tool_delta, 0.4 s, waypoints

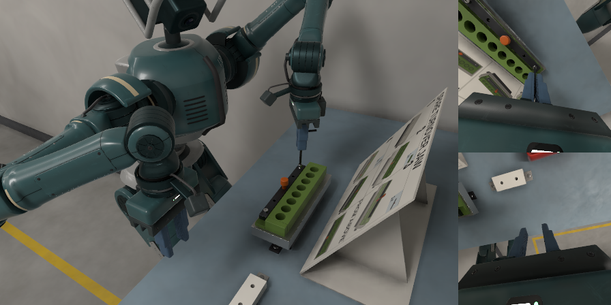R -119 433 395, 0 100 0, -55 0 -84, 30. L 144 438 687, 0 100 2, -1 -2 100, 5. Base. Camera 586, -4 55 83, 100 6 0

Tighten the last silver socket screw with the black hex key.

R500500500 L499501507499500524495 B500500500
